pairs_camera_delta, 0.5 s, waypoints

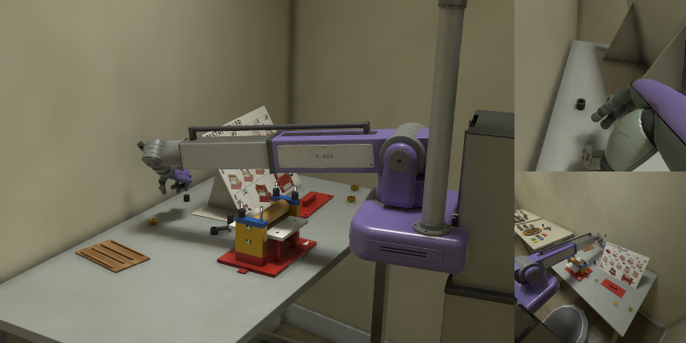R -268 54 2485, -27 70 65, 79 -23 58, 32, tips 15 24 122, 24 71 123, 6 71 123, -9 31 78, -18 32 70. Base. Camera 1800, 1 -95 -32

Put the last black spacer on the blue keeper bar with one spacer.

position x=+26 y=+3 z=+80 rotation rx=+3.7 ry=+11.2 rz=+9.1 grip=+1 thumb thumb_x=+0 thumb_y=-1 thumb_z=+0 middle middle_x=+0 middle_y=+0 middle_z=+0 ring ring_x=+0 ring_y=-1 ring_z=-1 little little_x=+0 little_y=+0 little_z=+1 | base forward=+0 left=+0 turn_left=+0.0
